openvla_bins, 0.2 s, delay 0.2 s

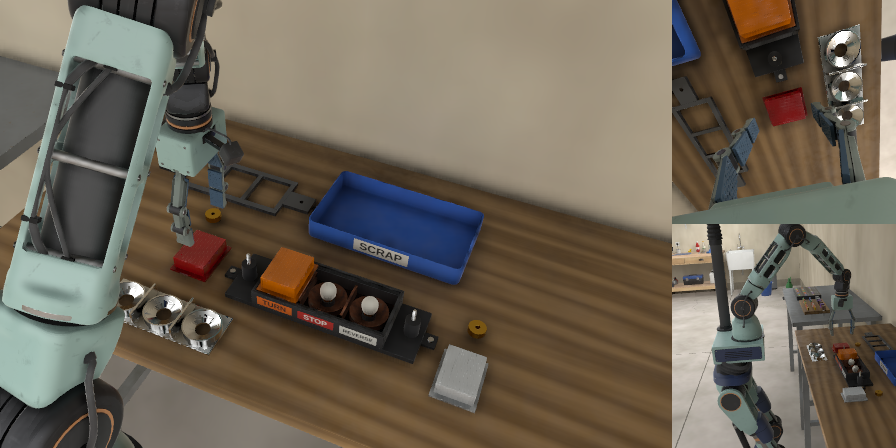R -214 -14 1019, -5 72 69, -39 62 -68, 87. Base. Camera 1660, 4 -73 -68

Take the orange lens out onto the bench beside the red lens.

166 141 117 128 128 128 160 128 128 128
